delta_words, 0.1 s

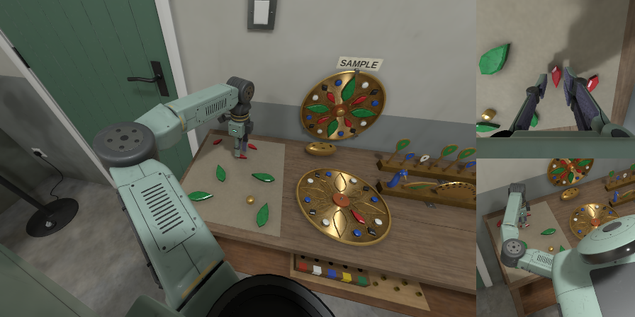R 6 481 544, 0 100 0, 41 0 91, 30. Base. Camera 1307, 0 70 72, 100 0 0

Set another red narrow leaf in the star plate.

R down 9 away 2 tipaway 0 B500500500
